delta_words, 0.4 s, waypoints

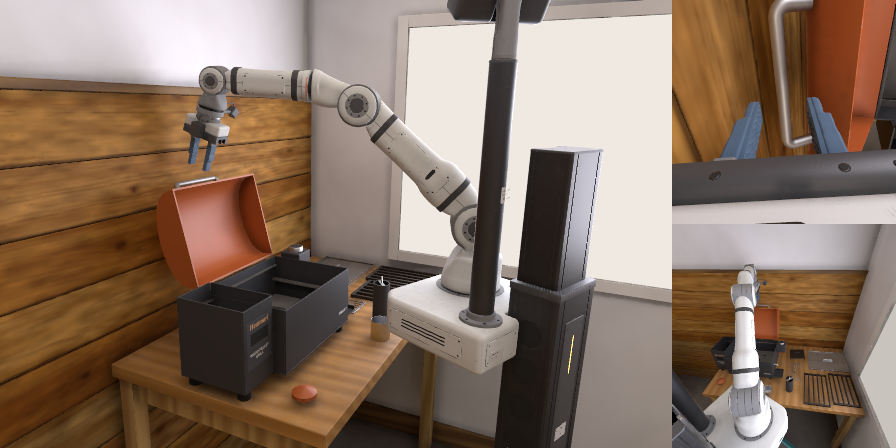R -364 158 1334, -27 95 13, 86 30 -41, 40. Base. Camera 631, 0 23 97, 100 -2 0

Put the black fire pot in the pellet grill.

R left 19 down 52 away 13 tipaway 0 B500500500
